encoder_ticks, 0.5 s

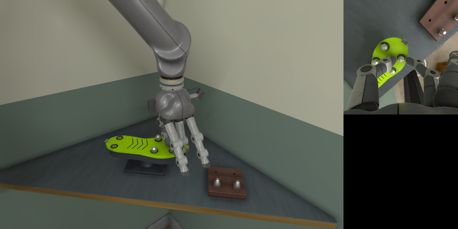R joints -46 47 -40 110 34 48 61, 557 127 105, 0 0 -100, -9 -100 0, 24, tips 0 -24 175, 30 122 159, 0 24 178, -30 122 159. Torso joints 876. Base. Camera 294 -289 461, 47 75 -47, 84 -54 -1
1523,2587,1593,3294,2436,2589,2740,24,0,-24,175,30,122,159,0,24,178,-30,122,159,876,0,0,2048

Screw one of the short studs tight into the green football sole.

1521,2587,1592,3295,2438,2588,2742,14,0,-18,176,30,125,157,0,18,178,-30,124,157,876,0,0,2048
